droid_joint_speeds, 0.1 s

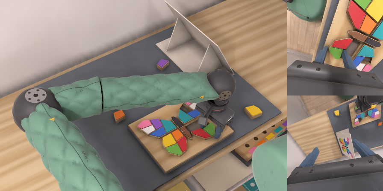R joints -19 131 33 106 129 -86 33, 666 -391 430, 0 0 -100, 0 100 0, 110. L joints 92 13 -98 118 -92 83 -150, 525 -160 45, 0 0 -100, 96 26 0, 47. Torso joints 562. Camera -71 392 1092, 59 -31 -75, -46 -89 0

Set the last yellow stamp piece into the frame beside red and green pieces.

[0.00, 0.00, 0.00, 0.00, 0.00, 0.00, 0.00, 0.00, 0.07, -0.04, 0.09, -0.04, 0.12, 0.07, 0.17, 0.57, 0.000]
